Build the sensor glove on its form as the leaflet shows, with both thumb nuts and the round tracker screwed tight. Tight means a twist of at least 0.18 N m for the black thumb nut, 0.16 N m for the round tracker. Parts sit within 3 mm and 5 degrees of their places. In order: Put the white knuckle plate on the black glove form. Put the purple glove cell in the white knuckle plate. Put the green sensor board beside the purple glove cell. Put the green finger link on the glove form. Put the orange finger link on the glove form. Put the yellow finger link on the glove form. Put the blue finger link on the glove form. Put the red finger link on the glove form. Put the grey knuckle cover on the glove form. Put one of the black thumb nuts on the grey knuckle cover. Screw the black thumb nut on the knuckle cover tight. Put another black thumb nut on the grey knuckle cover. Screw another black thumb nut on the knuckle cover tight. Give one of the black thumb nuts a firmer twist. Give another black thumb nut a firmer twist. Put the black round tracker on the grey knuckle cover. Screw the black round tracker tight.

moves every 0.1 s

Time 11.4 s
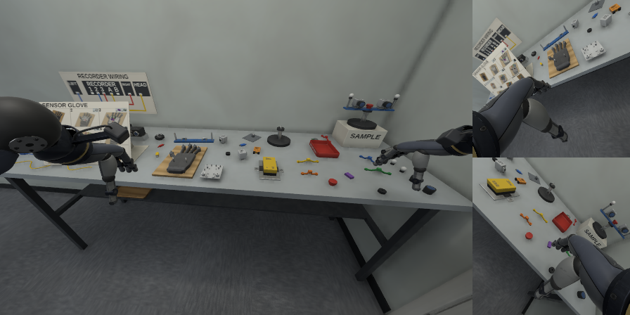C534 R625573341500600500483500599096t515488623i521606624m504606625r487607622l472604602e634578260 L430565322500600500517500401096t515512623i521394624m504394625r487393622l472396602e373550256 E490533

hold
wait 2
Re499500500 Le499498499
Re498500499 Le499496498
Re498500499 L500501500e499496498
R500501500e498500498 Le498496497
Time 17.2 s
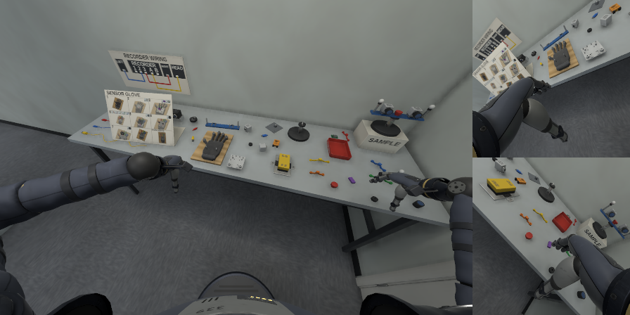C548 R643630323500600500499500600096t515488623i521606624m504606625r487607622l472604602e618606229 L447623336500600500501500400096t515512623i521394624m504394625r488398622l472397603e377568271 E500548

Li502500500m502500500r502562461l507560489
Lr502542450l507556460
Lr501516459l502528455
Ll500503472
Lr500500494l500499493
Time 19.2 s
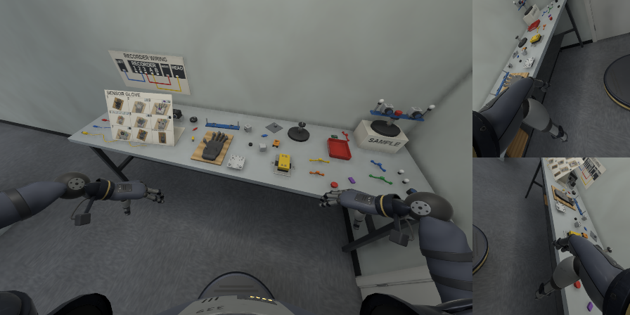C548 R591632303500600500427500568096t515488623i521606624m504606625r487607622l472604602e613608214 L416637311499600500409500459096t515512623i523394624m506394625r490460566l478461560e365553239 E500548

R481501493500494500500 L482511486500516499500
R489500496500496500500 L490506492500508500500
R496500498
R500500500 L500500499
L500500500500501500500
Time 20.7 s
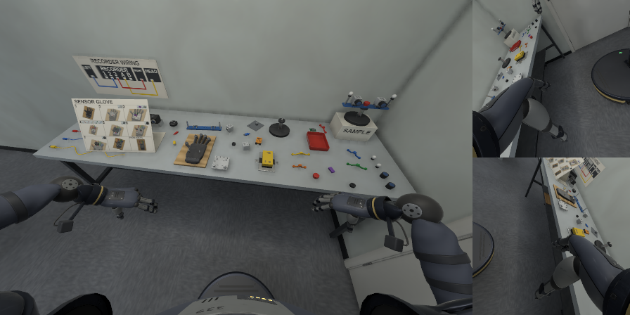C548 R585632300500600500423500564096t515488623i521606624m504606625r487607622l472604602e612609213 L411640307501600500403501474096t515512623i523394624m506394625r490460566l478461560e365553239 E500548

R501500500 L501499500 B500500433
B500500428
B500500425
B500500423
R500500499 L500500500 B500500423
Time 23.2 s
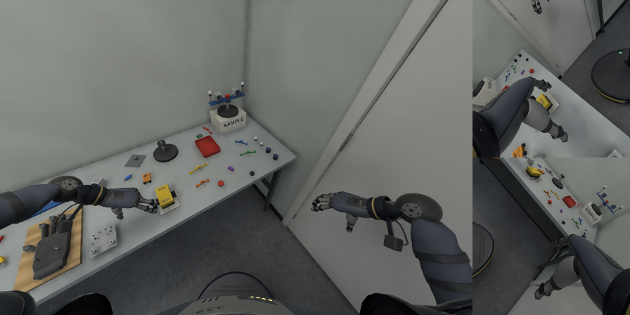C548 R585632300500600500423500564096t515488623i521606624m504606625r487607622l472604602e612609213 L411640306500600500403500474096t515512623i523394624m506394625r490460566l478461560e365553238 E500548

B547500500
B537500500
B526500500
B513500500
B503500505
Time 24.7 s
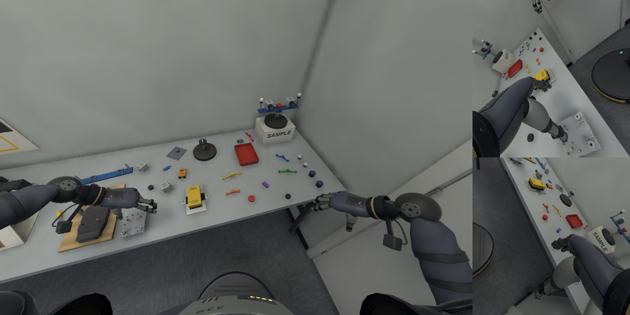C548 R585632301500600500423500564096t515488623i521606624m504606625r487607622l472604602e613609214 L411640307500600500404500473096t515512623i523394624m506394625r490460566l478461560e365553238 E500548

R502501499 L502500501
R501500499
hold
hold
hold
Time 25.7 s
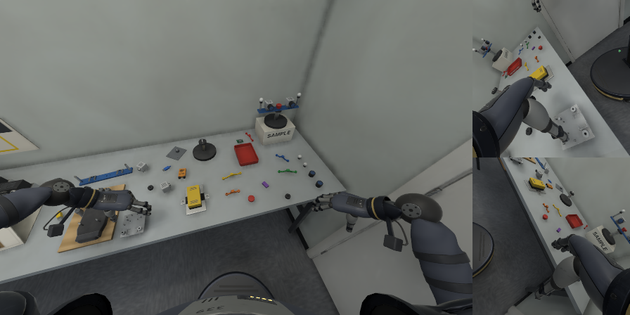C548 R585632300500600500423500564096t515488623i521606624m504606625r487607622l472604602e612609214 L403642305500600500404500473096t515512623i523394624m506394625r490460566l478461560e364552237 E500548

L479523493
L489525497
L496522499
L499516500
L500509500
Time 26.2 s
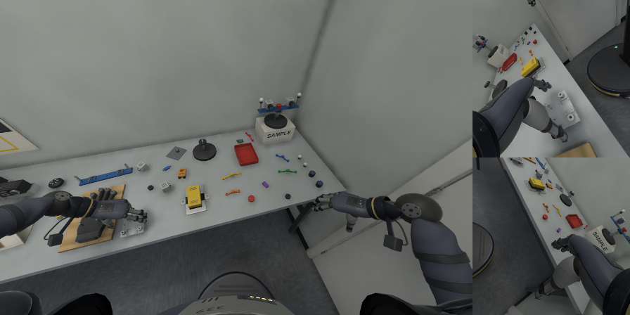C548 R585632300500600500423500564096t515488623i521606624m504606625r487607622l472604602e612609213 L397654302501600500403501474096t515512623i523394624m506394625r490460566l478461560e365556240 E500548

hold
hold
hold
L500505500
L500510499
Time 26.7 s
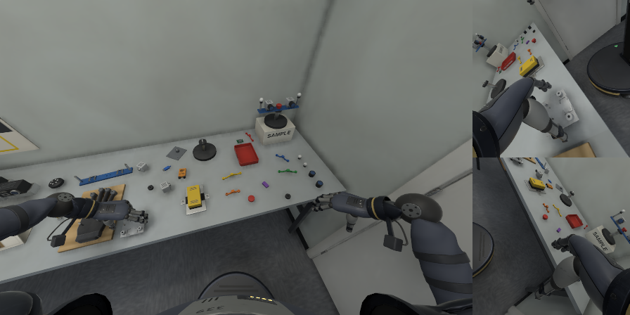C548 R585632300500600500423500564096t515488623i521606624m504606625r487607622l472604602e612609213 L397656302501600500403501474096t515512623i523394624m506394625r490460566l478461560e365556241 E500548

L501512499
L501512500
L500511500
L500508500
L500504500
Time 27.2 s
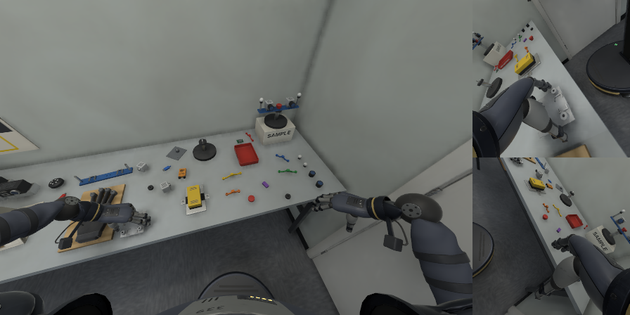C548 R585632300500600500423500564096t515488623i521606624m504606625r487607622l472604602e612609213 L397662302501600500403501474096t515512623i523394624m506394625r490460566l478461560e366560243 E500548

hold
L500500500
hold
L500500500t500496501i500507501m500504500
Lt500495501i500508501m500505500
Li501507501m500505500
Lt500493500i501505500m500505500
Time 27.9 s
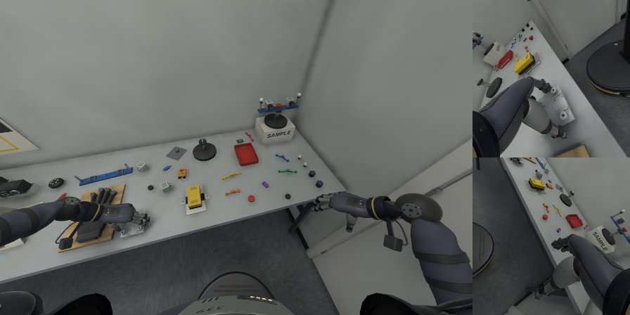C548 R585632300500600500423500564096t515488623i521606624m504606625r487607622l472604602e612609213 L397662302501600500403501474091t515507624i524403626m506399625r490460566l478461560e366560243 E500548

Lt500494500i500505500m500505500
Lt500494500i500504500m500505500
Lt500499500i500499500m500505500
Li500499500m500505500
Lt500496501i500502500m500501500
Lt500488501i499505500m500502500r500500499l501500498
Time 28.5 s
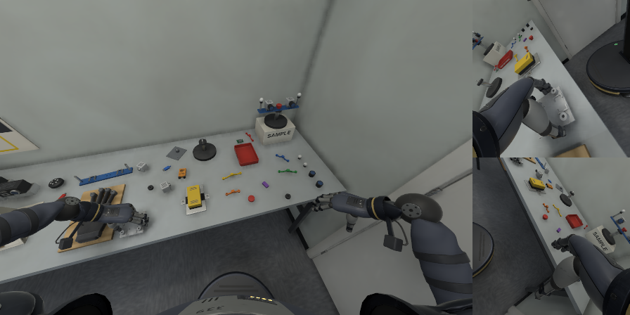C548 R585632300500600500423500564096t515488623i521606624m504606625r487607622l472604602e612609213 L397662302501600500403501474084t515504624i524405625m506405625r490460566l478461560e366560243 E500548

Lt500481501i499508501m500506500r500500497l501500497
Lt500478501i499510501m500509500
Lt500480501r500500497l501500497
Li500511501m500510500r500500497
Lr500500497l501500498
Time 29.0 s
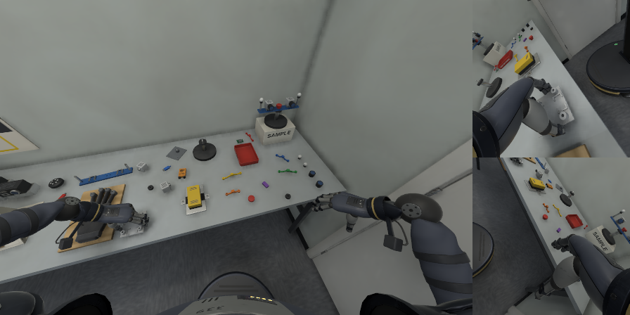C548 R585632300500600500423500564096t515488623i521606624m504606625r487607622l472604602e612609213 L397662302501600500403501474081t515501624i524405625m506405625r490460561l479461555e366560243 E500548

Lr500500497l500500498
hold
L500498500i499511501r500499497l500500498
L500488500
L499476500
L493465501r500499498l500499499
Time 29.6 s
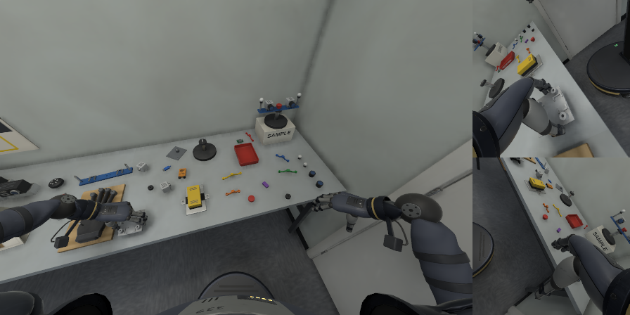C548 R585632300500600500423500564096t515488623i521606624m504606625r487607622l472604602e613609213 L397657302501600500403501474081t515501624i524405625m506405625r490459558l479461553e365557241 E500548

L485459502
L470466504
L457477507t501480501r499499499l500499499
L449488509
L447497509
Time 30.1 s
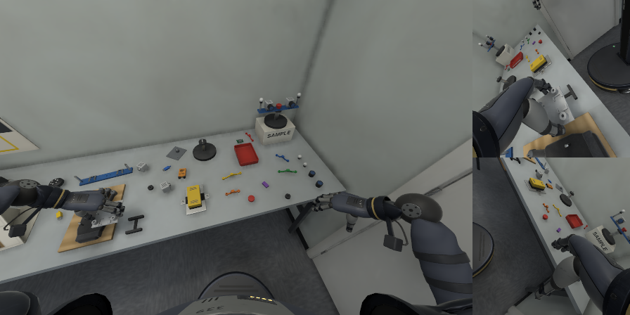C548 R585632301500600500423500564096t515488623i521606624m504606625r487607622l472604602e612609214 L378641305501600501403501474081t515501624i524405625m506405625r490458556l478459551e364552237 E500548

L449502509
L453505508
L462510506
L472516504e506517526
L484518502
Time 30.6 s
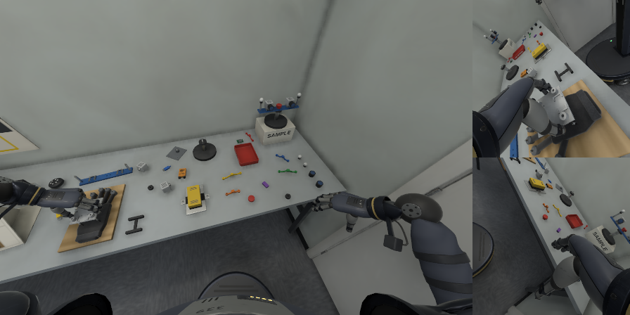C548 R585632300500600500423500564096t515488623i521606624m504606625r487607622l472604602e612609213 L355646309502600500403502474081t515501625i524405625m506405625r490458556l478459551e367561249 E500548

L494515502
L499510499
L500503500
hold
hold
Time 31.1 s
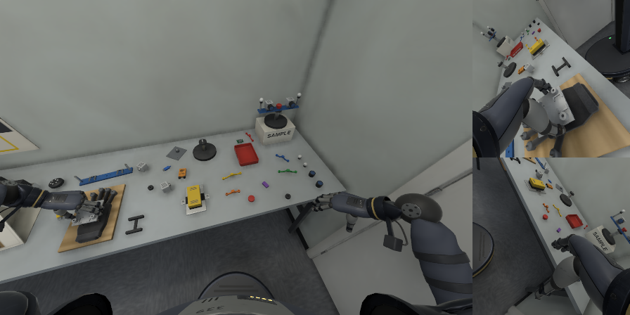C548 R585633300500600500423500564096t515488623i521606624m504606625r487607622l472604602e612609213 L354650309501600500403501474081t515501625i524405625m506405625r490458556l478459551e368564252 E500548

hold
L501500499
L501501499501499501500
L501502499t502480500r500499500l500499500
L501502499501499500500
L501502500
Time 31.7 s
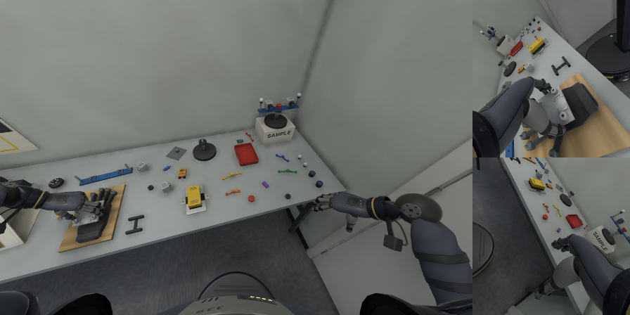C548 R585632300500600500423500564096t515488623i521606624m504606625r487607622l472604602e612609214 L354651309500600501404501473081t516501624i524405625m506405625r490457556l478458551e368564251 E500548

L500503500
L500504500
L500504500
L500504500
L500504500
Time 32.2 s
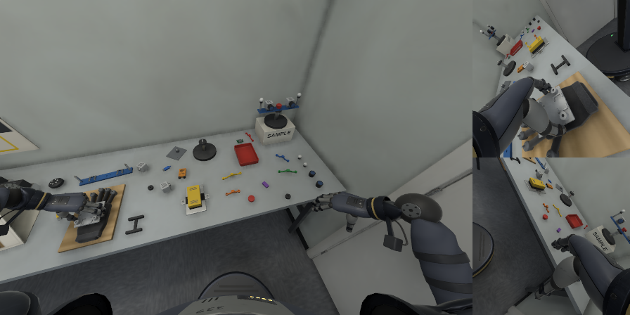C548 R585632300500600500423500564096t515488623i521606624m504606625r487607622l472604602e612609213 L354653309500600502404501472081t516501624i524405625m506405625r490457556l478458551e369565252 E500548

L500504500
L500503500
L500503500
L500504500
L500505500
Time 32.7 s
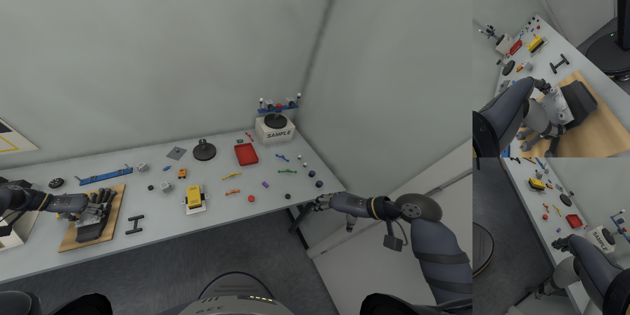C548 R585633301500600500423500564096t515488623i521606624m504606625r487607622l472604602e612609214 L354655309500600502404501473081t516501624i524405625m506405625r490457556l478458551e369566253 E500548

L500506500
L500500500
hold
hold
hold
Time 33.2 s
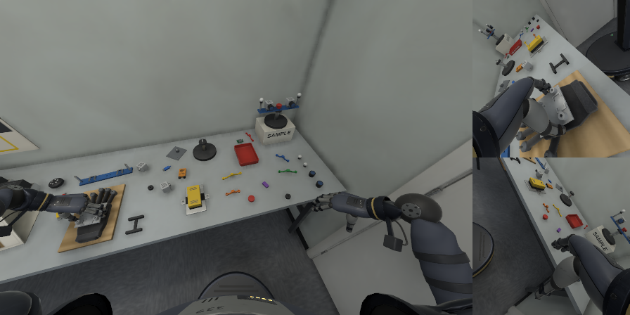C548 R585633300500600500423500564096t515488623i521606624m504606625r487607622l472604602e612609213 L354655309500600502404501473081t516501624i524405625m506405625r490457556l478458551e369566252 E500548

hold
Lt500480501
hold
L500502500
L500503500
L500504500
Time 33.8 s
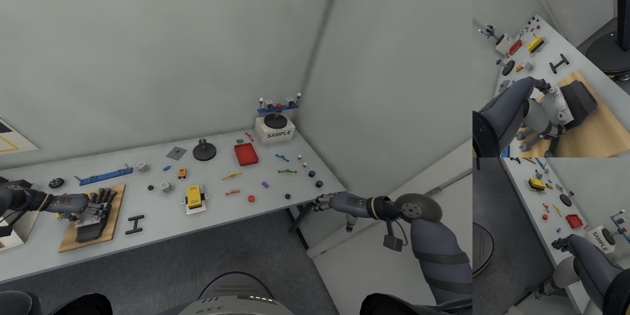C548 R585633301500600500423500564096t515488623i521606624m504606625r487607622l472604602e612609214 L354655309500600502404501472081t515501624i524406625m506405625r490457556l478458551e369566253 E500548

L500505500
L499500500
hold
L500501500
hold
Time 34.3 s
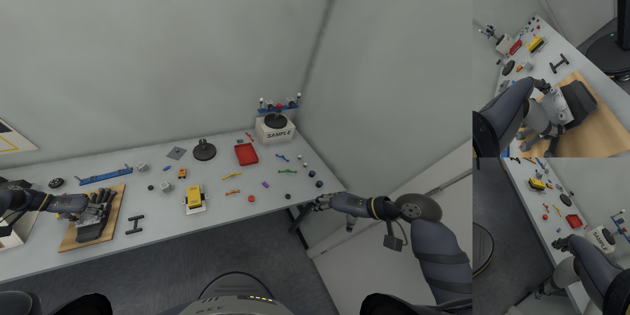C548 R585632300500600500423500564096t515488623i521606624m504606625r487607622l472604602e612609213 L354655309500600502404501473081t515501624i524405625m506405625r490457556l478458551e369566252 E500548

hold
hold
L500496500
L500492500
L500491500
L500490500
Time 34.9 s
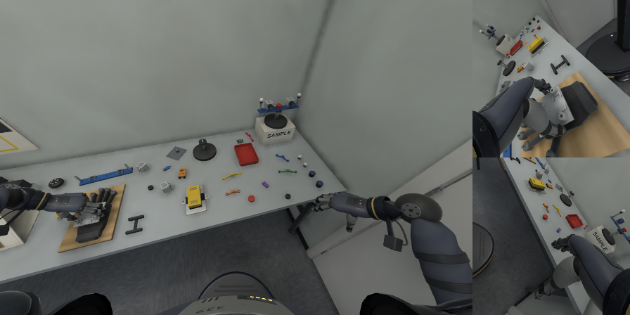C548 R585632300500600500423500564096t515488623i521606624m504606625r487607622l472604602e612609213 L354653309500600502404501473081t515501624i524405625m506405625r490457556l478458551e368565251 E500548

L500490500
L500491500
hold
hold
hold
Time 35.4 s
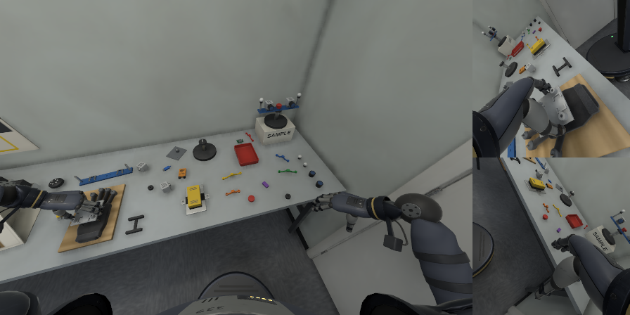C548 R585632300500600500423500564096t515488623i521606624m504606625r487607622l472604602e612609213 L354649309500600502404501473081t515501624i524405625m506405625r490457556l478458551e368563250 E500548

L500500499503500500500
L501502498507500502500
L500504498508500502500
L500504499
L500504500
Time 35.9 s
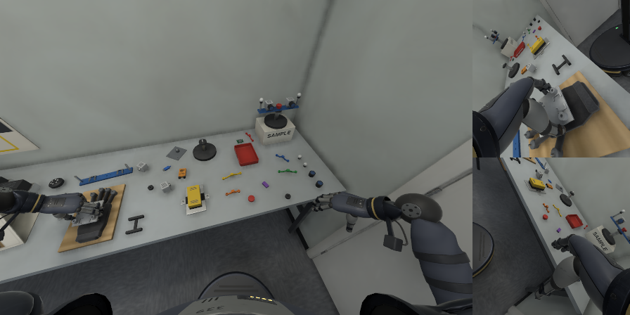C548 R585632301500600500423500564096t515488623i521606624m504606625r487607622l472604602e612609214 L354651309498599510404501473081t515501624i524405625m506405625r490457556l478458551e367561246 E500548

L500503500
L500502500
L501501500
hold
L501500500
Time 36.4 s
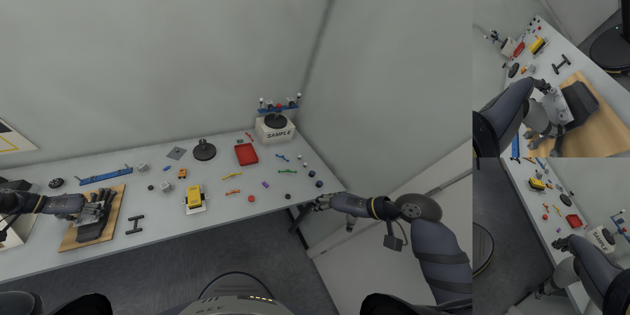C548 R585632300500600500423500564096t515488623i521606624m504606625r487607622l472604602e612609214 L354652309499599510404502473081t515501624i524405625m506405625r490457556l478458551e367562247 E500548

L501500501
L500500501
L499499501
L498499500
L499500499
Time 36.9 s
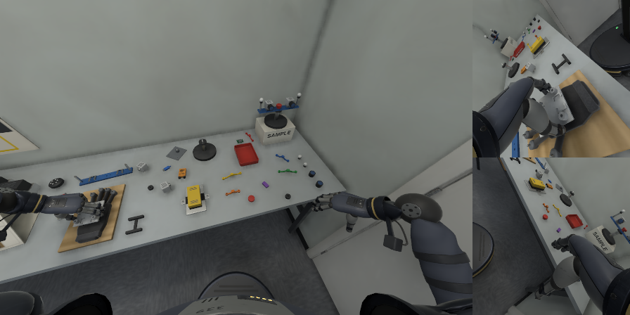C548 R585632300500600500423500564096t515488623i521606624m504606625r487607622l472604602e612609213 L354652309499599510404502473081t515501624i524405625m506405625r490457556l478458551e367562247 E500548

hold
L500500499
hold
L501501500
L501503500
L500504500
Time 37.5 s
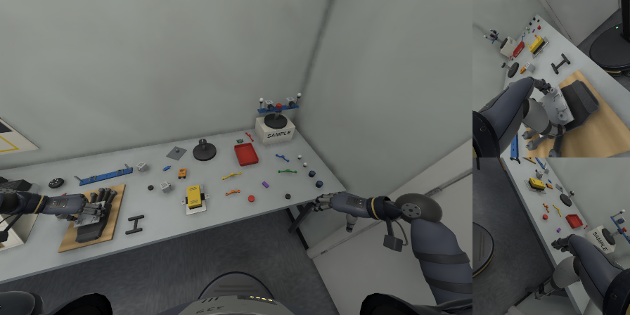C548 R585632300500600500423500564096t515488623i521606624m504606625r487607622l472604602e612609213 L354653309499599510404501473081t515501624i524405625m506405625r490457556l478458551e367563247 E500548

L500504500
L500504500
L500503500
L500503500
L501504500
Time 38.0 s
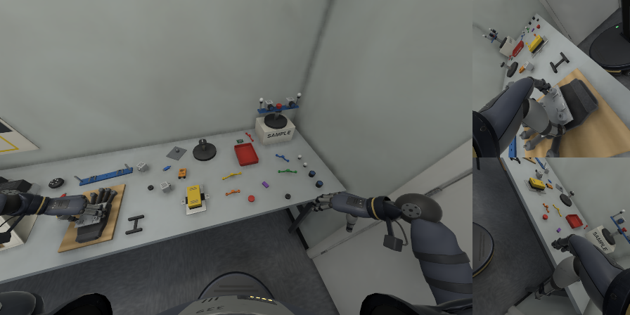C548 R585633300500600500423500564096t515488623i521606624m504606625r487607622l472604602e612609213 L354655309499599510404502473081t515501624i524405625m506405625r490457556l478458551e367564248 E500548

L501505500
L500505500
L500504500
L500503500
L500503500
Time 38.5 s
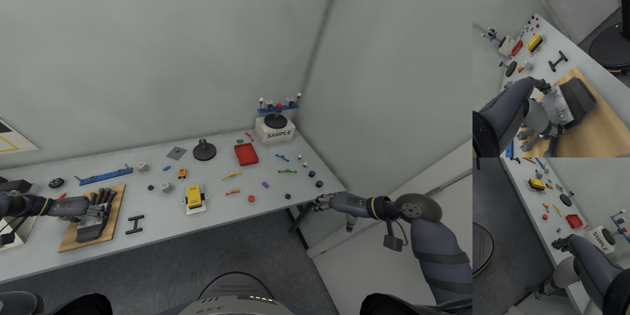C548 R585632300500600500423500564096t515488623i521606624m504606625r487607622l472604602e612609213 L354657309499599510404502473081t515501624i524405625m506405625r490457556l478458551e368566249 E500548

L500504500
L500504500t501481501i500511501m499510500
L500500500
hold
hold
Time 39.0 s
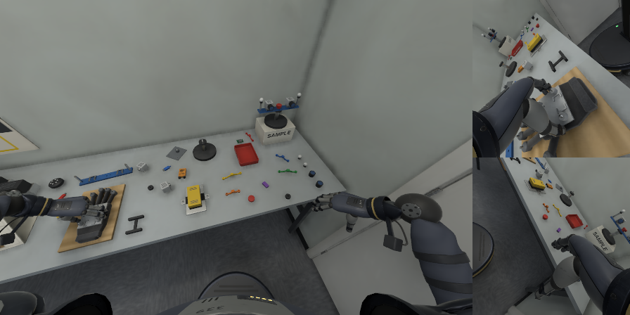C548 R585633300500600500423500564096t515488623i521606624m504606625r487607622l472604602e612609213 L354657309499599510404502473081t515501624i524406625m506405625r490457556l478458551e368566249 E500548

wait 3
Lt501486501i500508501m500506500
Lt500496500i500502500m500502500
Lt500501500i500499500m500499500
Lt500502500i500498500m500498500
Lt500503500i500496500m500496500
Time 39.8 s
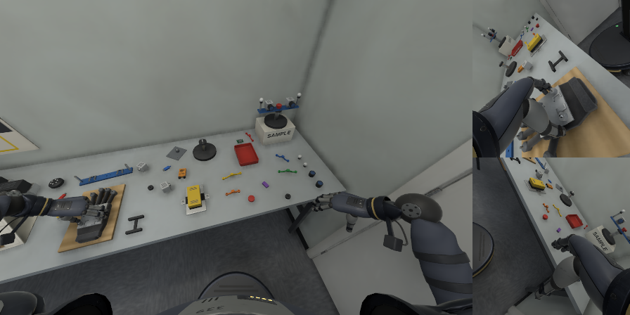C548 R585632300500600500423500564096t515488623i521606624m504606625r487607622l472604602e612609213 L354657309499599510404502473085t515504624i524404625m506404625r490457556l478458551e368566249 E500548

Lt500504500i500495500m500496500
Lt500508499i500492499m500493500r500502504l500500503
Lt500508498r500501504l501502505
Lt500506498i499498500r500502507l501503504
Lt500501500l501502503
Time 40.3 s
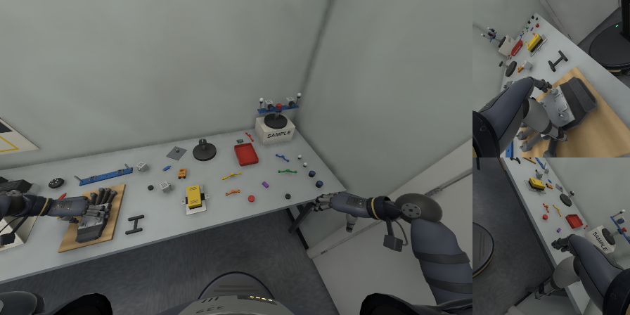C548 R585632300500600500423500564096t515488623i521606624m504606625r487607622l472604602e612609213 L354657309499599510404501473096t515512623i524395624m506396626r490459561l478460556e368566249 E500548

Lt500499501r500501505l501501503
Lr500500502
Lr500500502
Ll500500501
L500499500l500500501
hold
